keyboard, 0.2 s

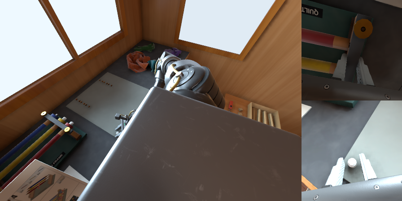R -200 679 274, -69 71 -13, -18 0 98, 34. L -658 601 -16, 0 100 -1, -48 -1 -88, 22. Base. Head -64 53. Camera 705, 0 80 61, 100 0 0

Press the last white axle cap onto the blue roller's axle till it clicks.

R> x34 L> x22
